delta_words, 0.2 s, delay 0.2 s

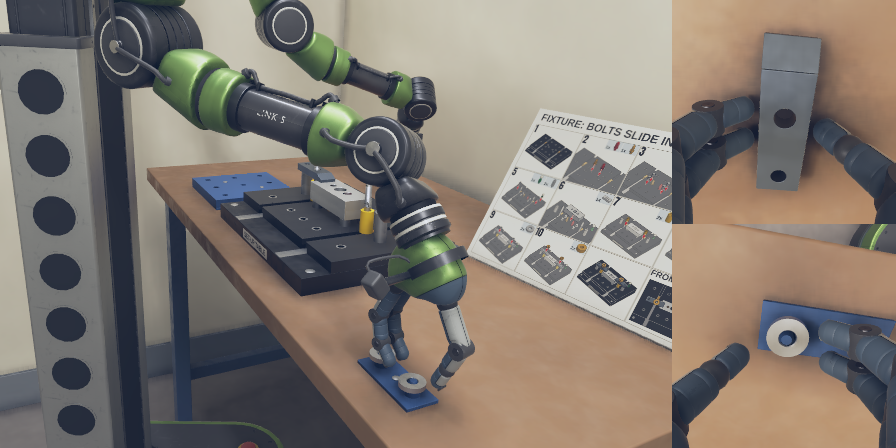R 109 366 588, 0 100 0, -67 0 74, 46, tips 0 -32 145, 12 31 147, -12 31 147. L 180 396 1430, 0 100 0, -22 0 98, 39, tips 0 29 146, 12 -28 147, -12 -27 147. Base. Camera 413, 2 33 94, 100 -5 0

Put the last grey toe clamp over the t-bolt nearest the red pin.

R right 0 close 1t500500500i500500500m500500500 L down 1 close 25t500495500i500505500m500505500 B500500500
